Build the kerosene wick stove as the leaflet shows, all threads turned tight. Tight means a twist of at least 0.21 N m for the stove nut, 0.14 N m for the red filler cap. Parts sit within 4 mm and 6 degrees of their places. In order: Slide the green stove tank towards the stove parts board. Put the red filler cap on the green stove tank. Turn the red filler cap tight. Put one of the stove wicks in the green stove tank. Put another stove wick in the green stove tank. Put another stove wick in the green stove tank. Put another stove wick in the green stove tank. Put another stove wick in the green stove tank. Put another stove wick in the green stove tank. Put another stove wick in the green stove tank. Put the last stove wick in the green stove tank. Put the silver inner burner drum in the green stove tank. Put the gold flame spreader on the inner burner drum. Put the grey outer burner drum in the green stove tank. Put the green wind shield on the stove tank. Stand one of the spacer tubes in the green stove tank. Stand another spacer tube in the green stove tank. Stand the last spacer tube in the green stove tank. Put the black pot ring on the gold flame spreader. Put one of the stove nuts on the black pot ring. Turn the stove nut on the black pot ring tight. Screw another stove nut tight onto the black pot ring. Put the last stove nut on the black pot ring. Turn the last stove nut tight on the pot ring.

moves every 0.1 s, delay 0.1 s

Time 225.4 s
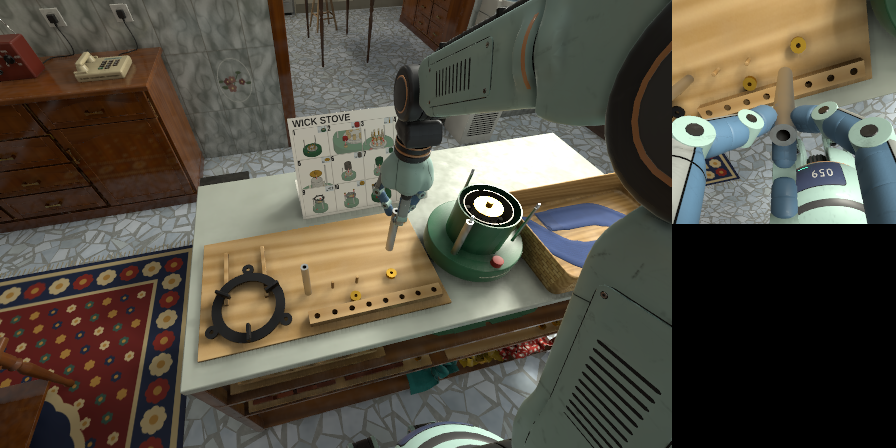C550 R536610353499600501581501441011t500486646i512507645m489507646e547511275 E488550

R558470514500515499500
R557471514500515499500
R557471514500515499500
R557472513500515499500
R554479513500514499500
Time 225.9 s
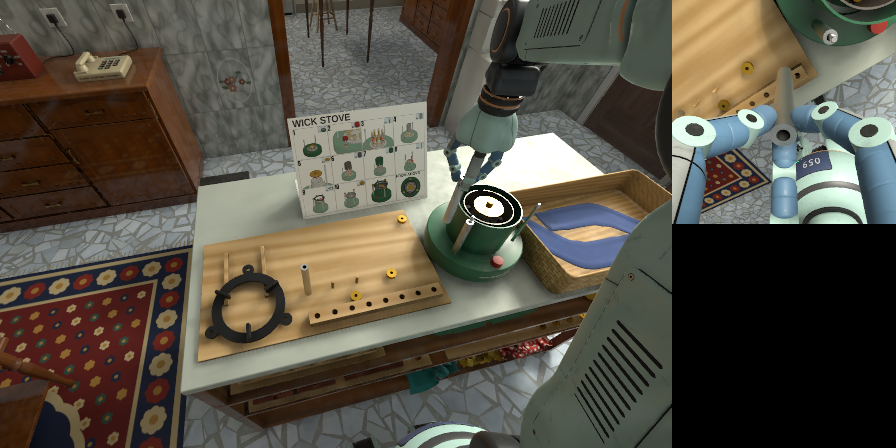C550 R570592361499600501559501419011t500486646i512507645m489507645e555512277 E488550

R551488513499514499500
R554498513499515499500
R559505514500516499500
R562508514501516499500
R560508514501515499500
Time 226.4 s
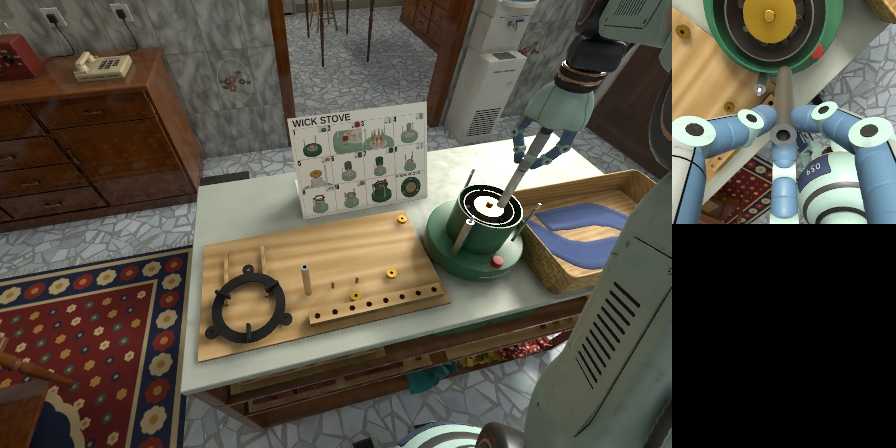C550 R598591367499600500536501407011t500486646i512507645m489507645e563517286 E488550

R553507512500512499500
R544507511500509499500
R531507508
R519506504
R508503502
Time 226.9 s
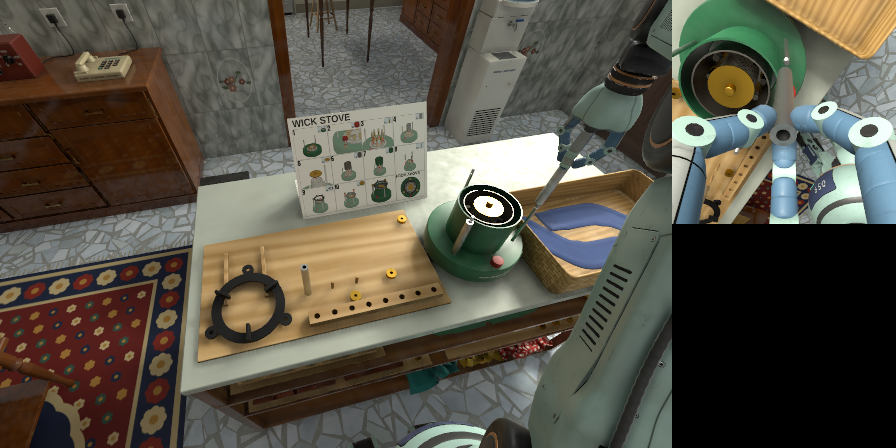C550 R621594372500600501520501402011t500486646i512507645m489507645e577527297 E488550

hold
hold
hold
R500500500501501500500t500516491i483487488m517488488
R499501499502501500500
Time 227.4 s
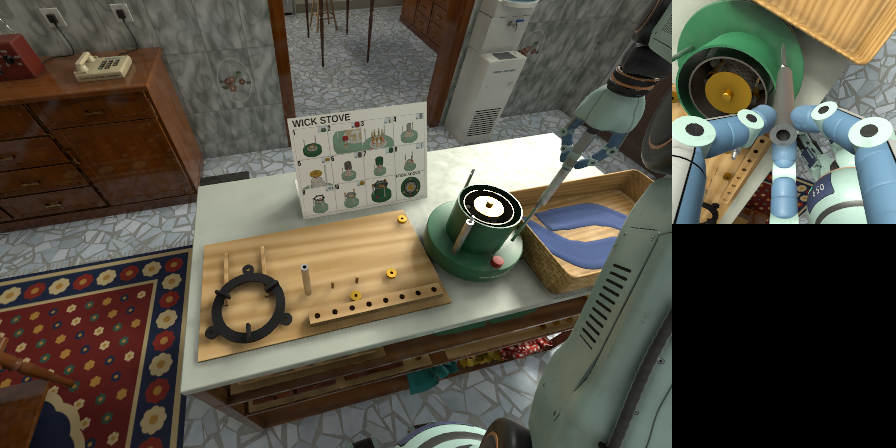C550 R623595373500600501520501402011t500486646i512507645m489507645e578528298 E488550

R499503499502500500500
R499505499
R500506501
R500506501
R500506500
